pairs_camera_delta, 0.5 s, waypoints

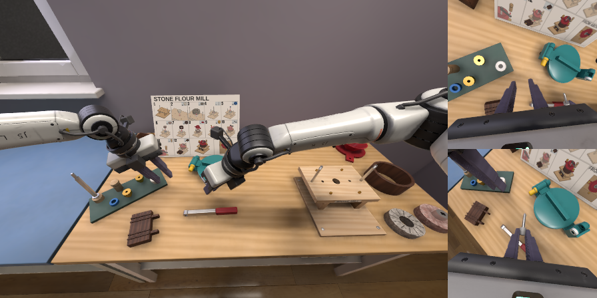R -43 127 483, -39 53 75, 77 -25 58, 15. L -212 96 521, 22 59 78, 90 -42 7, 34. Base. Camera 519, 0 -74 -67

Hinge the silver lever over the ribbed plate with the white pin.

R: position x=-2 y=+1 z=+0 rotation rx=+0.0 ry=+0.1 rz=-0.1 grip=-15 | L: position x=-2 y=+1 z=+0 rotation rx=-0.1 ry=+0.0 rz=+0.0 | base forward=+1 left=+0 turn_left=-3.6
